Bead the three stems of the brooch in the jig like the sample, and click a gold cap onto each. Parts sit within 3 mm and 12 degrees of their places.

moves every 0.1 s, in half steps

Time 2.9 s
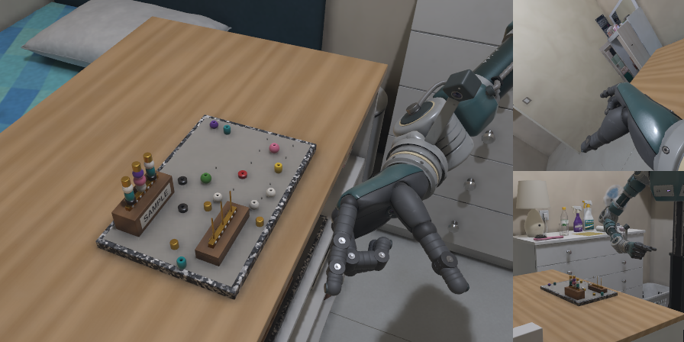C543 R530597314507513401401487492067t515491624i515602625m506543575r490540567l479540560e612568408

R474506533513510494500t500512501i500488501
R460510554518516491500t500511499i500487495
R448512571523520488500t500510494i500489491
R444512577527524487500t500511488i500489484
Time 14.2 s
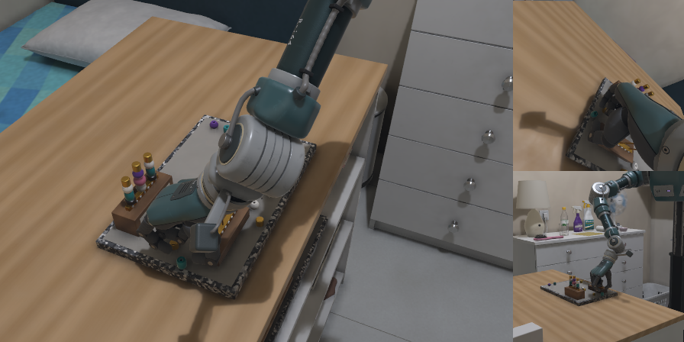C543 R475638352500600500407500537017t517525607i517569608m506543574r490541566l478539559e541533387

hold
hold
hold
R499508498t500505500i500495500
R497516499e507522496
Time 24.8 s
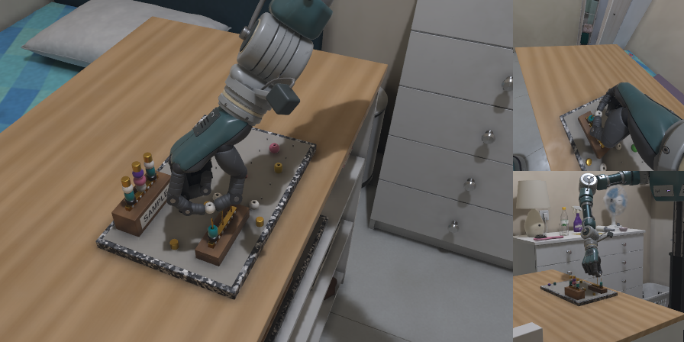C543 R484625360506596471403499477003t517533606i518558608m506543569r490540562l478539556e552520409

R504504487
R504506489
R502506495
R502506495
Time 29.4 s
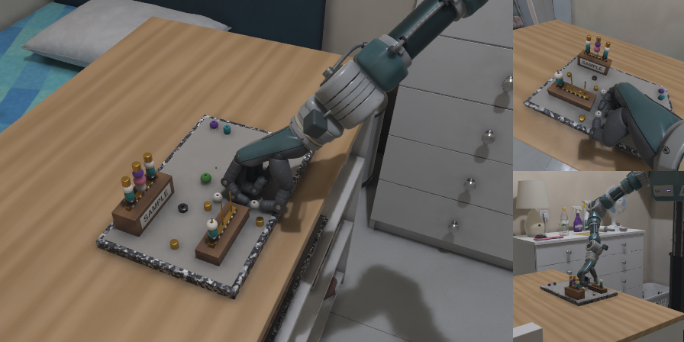C543 R498643378484590461407499537007t517530607i518561608m506543574r490540566l479539560e591554417

Rt500504500i500495500
Rt500504500i500495500
R499500498t500500499i500499499
Rt500501498i500499498m500500498r500500498l500500498
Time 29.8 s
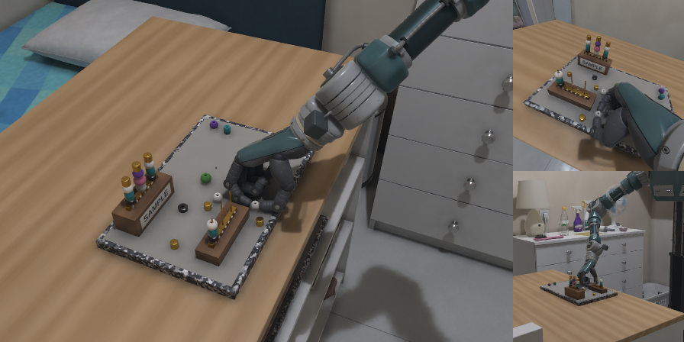C543 R498643378484590461407499537004t517531607i518557608m506543574r490540566l479539560e591554417

Rm500500497r500500497
Rt500503499i500497499m500500497l500500497
R501490497500496500500m500500497r500501498
R501472497500486500500
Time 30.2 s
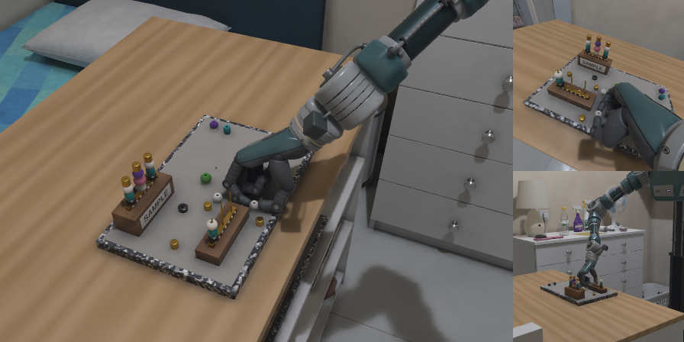C543 R498643378484590460407499536003t517533606i518558608m507543571r490540563l478539557e591553417

R498452496500476500500
R495436494501466502500
R489428487500460500500
R482426482500458500500
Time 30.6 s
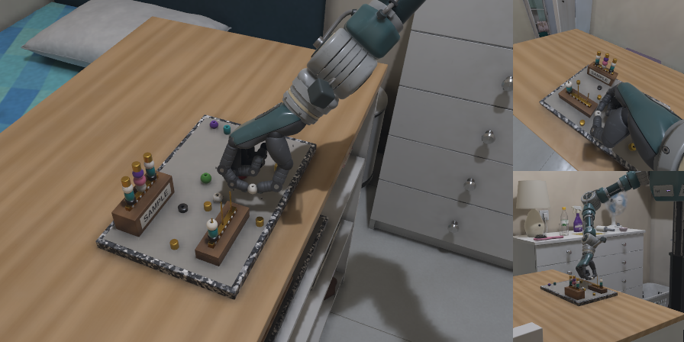C543 R497632377492590458401499516003t517533606i518558608m507543569r490541562l478539556e583539423

R468440471500458500500
R455464460502458499500
R452484457502462499500
R458496461502466499500
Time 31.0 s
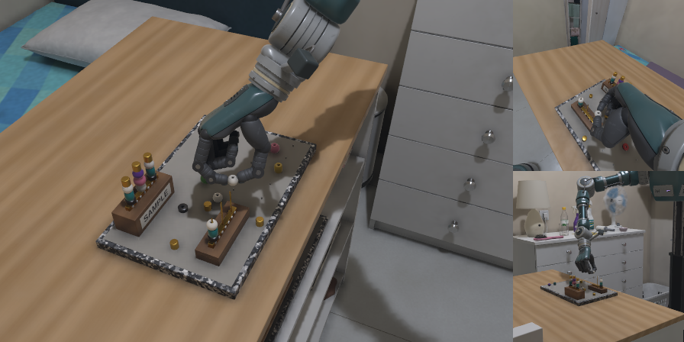C543 R490624371504591458401499488003t517533606i518558608m507543569r490541562l478539556e562521418

R475502472499476498500
R488500486500488500500
hold
R504500498
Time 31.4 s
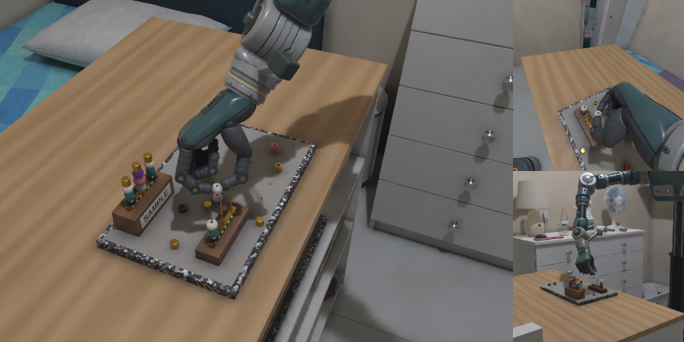C543 R486624368509591459403499477003t517533606i518558608m507543569r490541562l478539556e555518412

hold
hold
hold
R504498489
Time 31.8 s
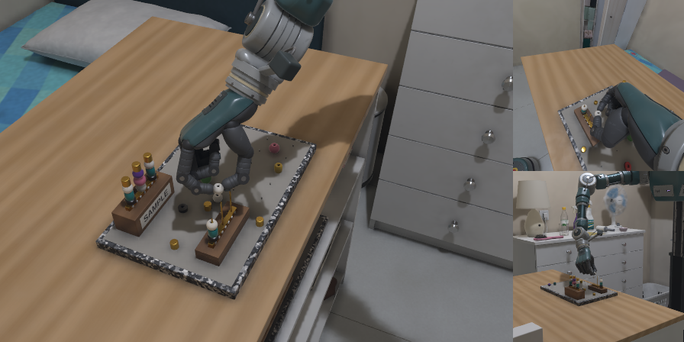C543 R486624368509591459403499477003t517533606i518558608m507543569r490541562l478539556e555519412

R504498482
R505500479
R504504482
hold
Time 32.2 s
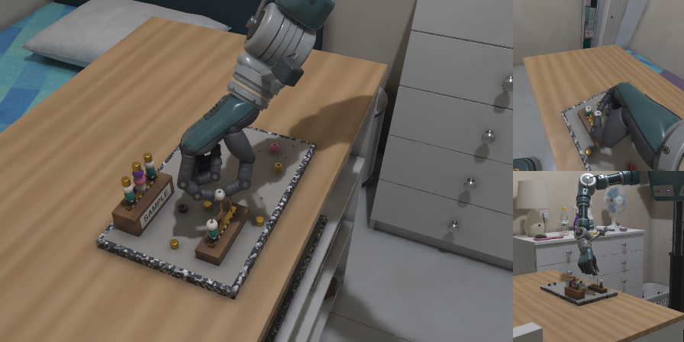C543 R487624365509591459403499477003t517533606i518558608m507543569r490541562l478539556e555519412

R502504495
R501504497t501500500r500500499l501501499
R503508496
R501510497
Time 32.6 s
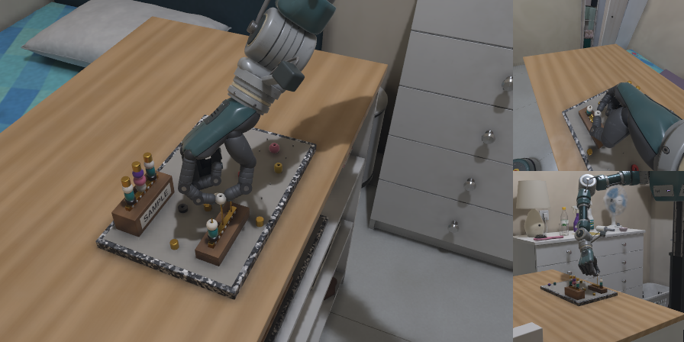C543 R487625364509591459403499477003t518532607i518558608m507543569r490541562l479540555e555521412

R501512497
R501520497
R501530497
R501538497
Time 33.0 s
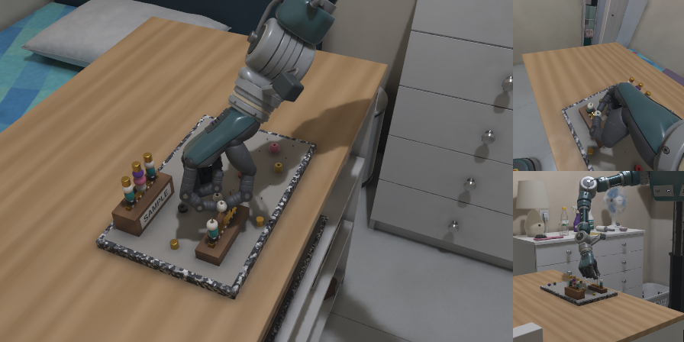C543 R487630364509591459403499477003t518532607i518558608m507543569r490541561l479540555e555524410

R501536497t499501499
R503528496
R501520497
hold
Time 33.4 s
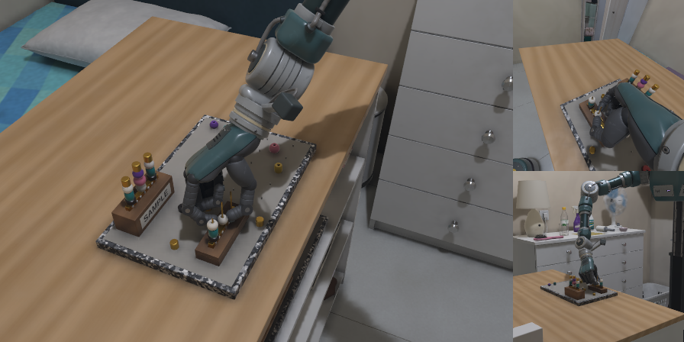C543 R487636364509591459403499477003t518532607i518558608m507543569r490541561l479540555e555530408

hold
hold
R501502497
R501504497i500499500
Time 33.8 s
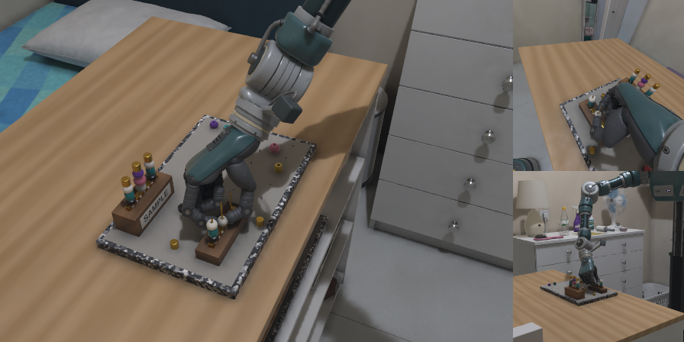C543 R487636364508591459403499477003t518532607i518558608m507543569r490541561l479540555e555530408

Rt500499500i500501500
Rt500498500
R501498497t500497501i500502500
R501494497t500497501i500503500
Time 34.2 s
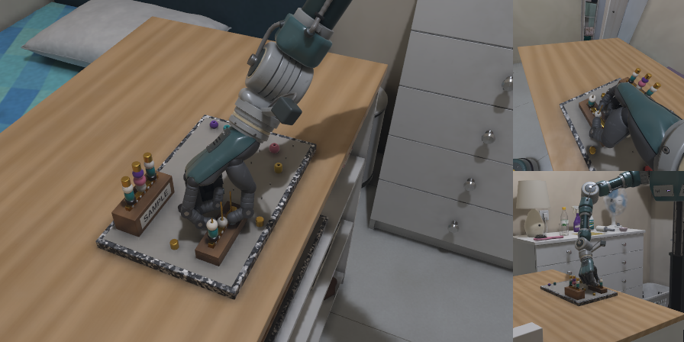C543 R487637364509591459403499477007t518530607i518559608m507543569r490541561l479540555e555531408

R502482499t500494501i499507500m500500501r500500501l500500501
R504470503t499491499i498512499m500500503r500500502l500500502
R510456520500504500500t499494499m500500504
R520452539500510500500t499498499i499505500r500500502l500500502
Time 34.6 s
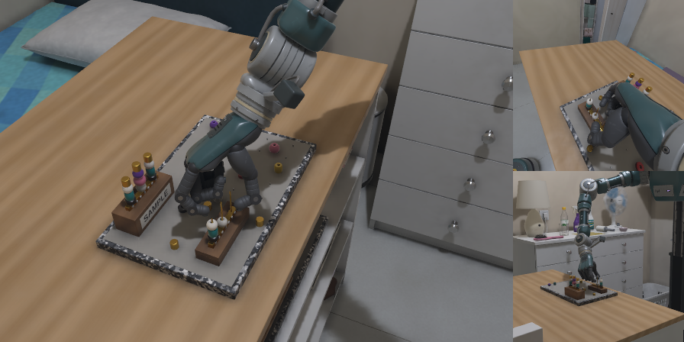C543 R488630367508591459402499479021t517522607i517571607m507543573r490541563l479540557e556526411

R531468563500522500500r500500502
R538490572500530500500m500500501
R540508576499536498500l500499501
R538514575500536500500r500499501
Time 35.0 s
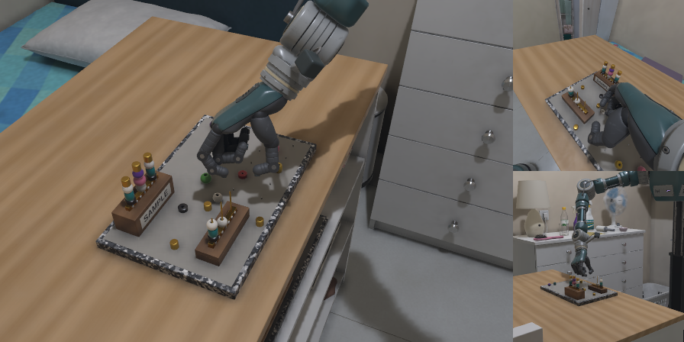C543 R495628382499591458400499500020t517522606i517571608m507543574r490541565l478539559e570525422

R538520575500536500500
R538520577500538500500l501500501
R538520577500538500500
R538520577500536500500
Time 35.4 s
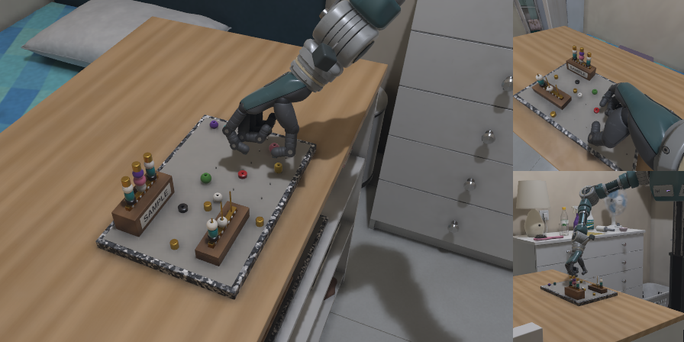C543 R502633397489590459403499525020t517522606i517571608m506543574r490540566l479539560e588534427

R537520573500536500500
R535520570500534500500
R529522555500524500500
R518520536501514502500
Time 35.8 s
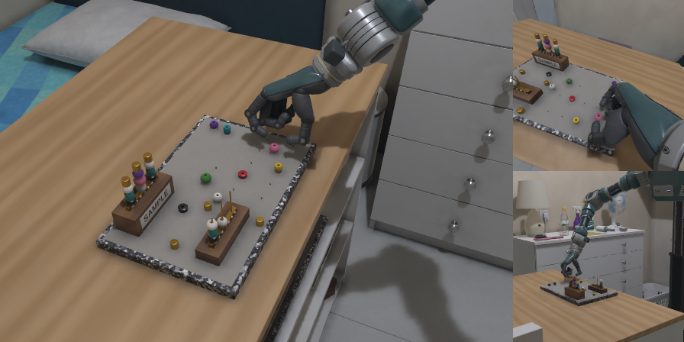C543 R507637411481590461410500544020t517522606i517571608m506543574r490540566l479539560e602541427

R507514514
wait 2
R501498497
R501498497
R498502496t501505500i501495500
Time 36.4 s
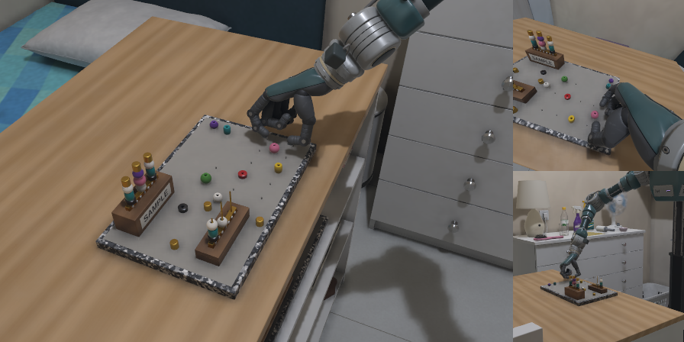C543 R508638412480590462411499545020t517522606i517571608m506543574r490540566l479539560e603543426

R494510492
R492518488i501495500
R495520489t500502500i500495500
R496518493i500495500
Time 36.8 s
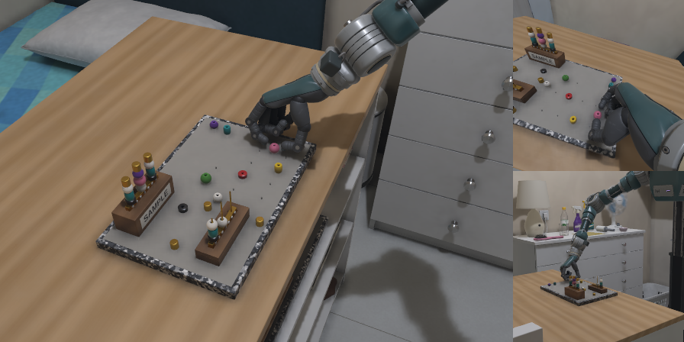C543 R506641411480590462411499545012t517527606i518565608m507543574r490540566l479539560e601546425

R500514496t500502500i500495500
Rt500503500i501495500
R501502497t500504500i501495500
Rt500504500i501495500
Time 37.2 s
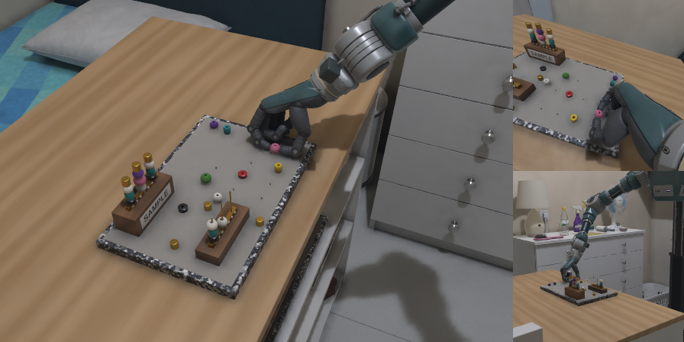C543 R506643410480590462411499545006t517530607i518559608m507543574r490540566l479539560e601547424

Rt500500499i500499499
Rt500501499i500498498m500500498r500500498l500500498
Rm500500497r500500497
Rt500503499i500497499l500500497
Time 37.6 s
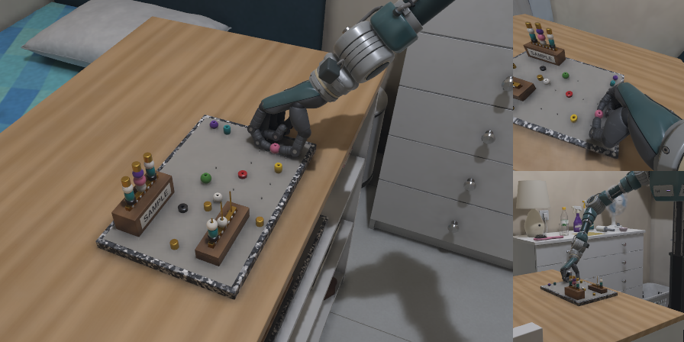C543 R506643410480590462411499545006t518530606i518558608m507543572r490540564l479539558e601547424

R501498497500498500500m500500497r500501498
R500486496500494500500
R495474489500490500500
R486462467500482500500
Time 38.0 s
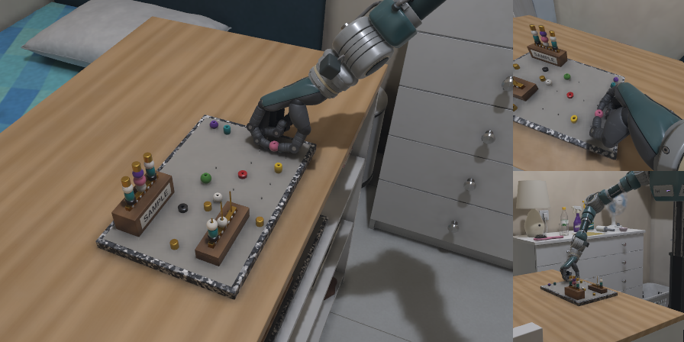C543 R506641410481590461409499542005t518531606i518559608m507543569r490541562l479539556e599544425

R476458443500472500500
R465458426500466500500
R462464419500464500500
R459468413500464500500
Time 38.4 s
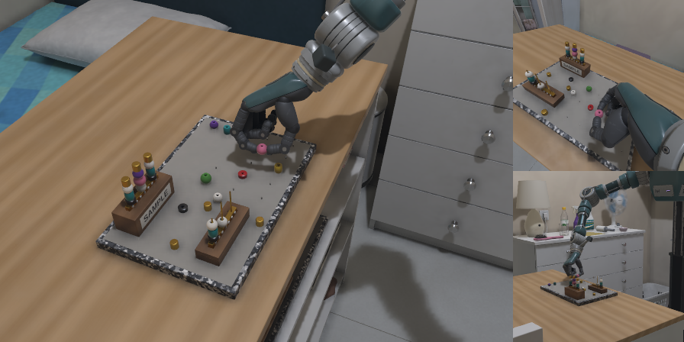C543 R500634397490590458402499522005t518532606i518559608m507543569r490541562l479539556e587534427

R461470412500464500500
R461468412500464500500
R461470412500464500500e410456462
R461470417500464500500e410460453
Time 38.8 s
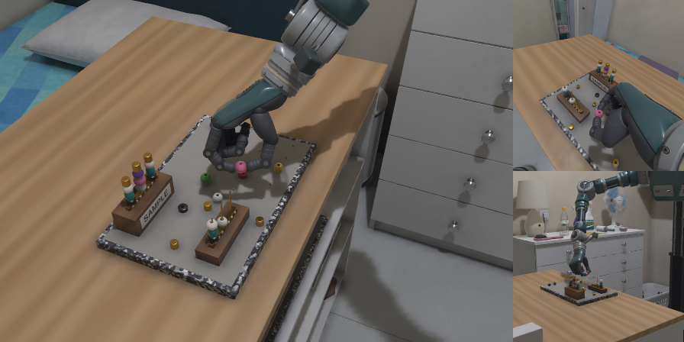C543 R492628380500590457400499497005t518532606i518559608m507543569r490541562l479539556e569525421

R465474421500466500500e420466451
R471480438500474500500e435472454
R483492457502482499500e456488466
R492496479
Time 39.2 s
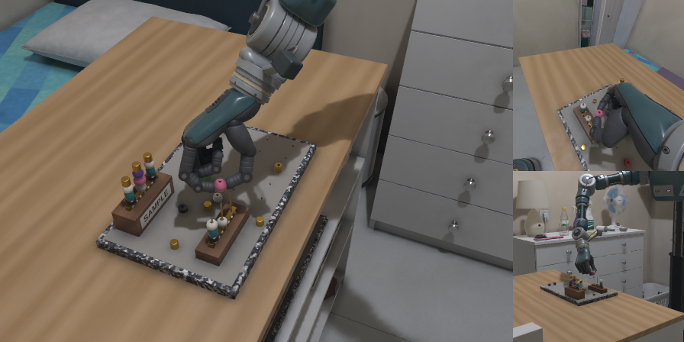C543 R487624368508591459402499478005t518532606i518559608m507543569r490541562l479539556e556519413

R498498492500496500500
hold
hold
hold
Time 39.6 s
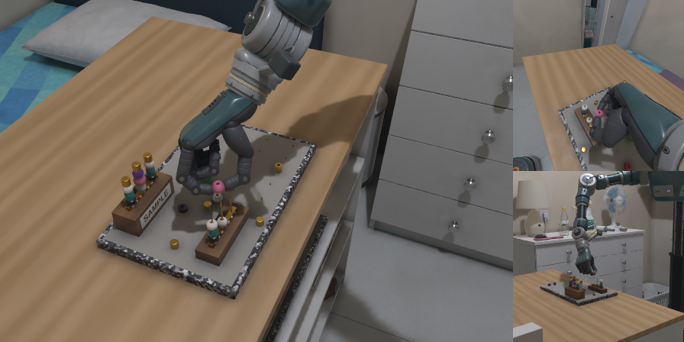C543 R486624368509591459403499477005t518532606i518559608m507543569r490541562l479539556e555519412

R503498487
R506498481t499500500r500500499l500501499
R507500479
R507502483
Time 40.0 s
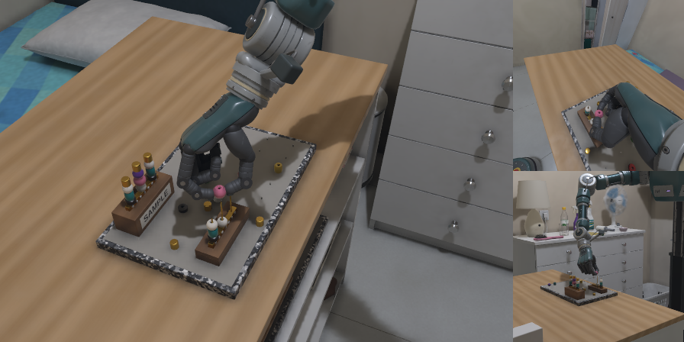C543 R487624365509591459403499477005t517531607i518559608m507543569r490541562l479540556e555520412

R505504488
R504506494
R501506497
R501506497
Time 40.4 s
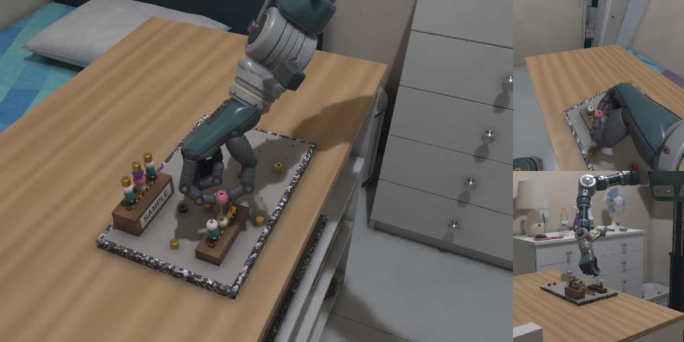C543 R488625364509591459403499477005t517531607i518559608m507543569r490541561l478540555e556521412

R501508497
R501512497
R501516497
R501520497
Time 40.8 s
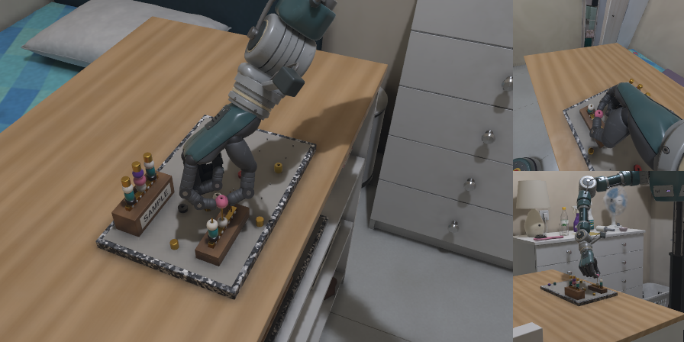C543 R487627364509591459403499477005t517531607i518559608m507543569r490541561l478540555e555523411

R503524496
R501526497
R501520497
R502514499
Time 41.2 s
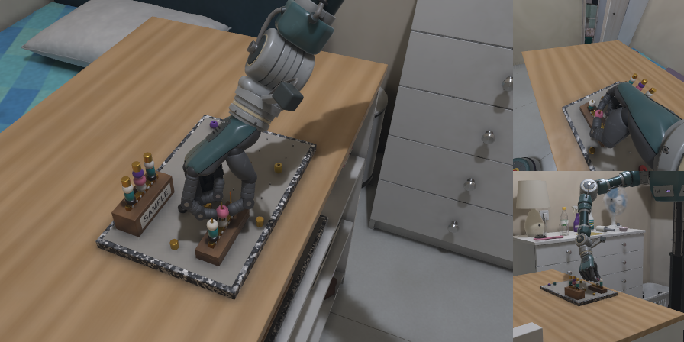C543 R488632364509591459403499477005t517531607i518559608m507543569r490541561l478540555e555527410

hold
R501502497
hold
hold
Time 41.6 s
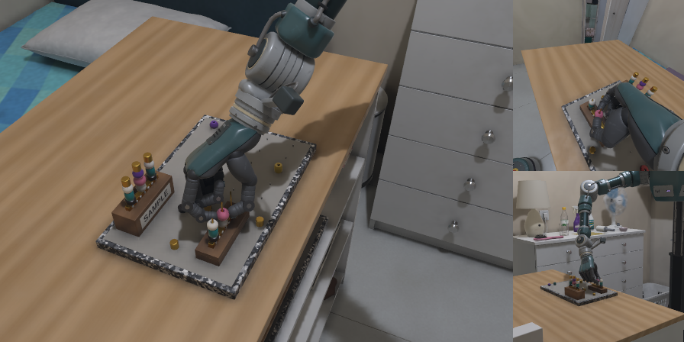C543 R487633364509591459403499477005t517531607i518559608m507543569r490541561l478540555e555528410

hold
R502500499t500501499i500498499
R502502499t500501500i500499500
Rt500499500i500501500
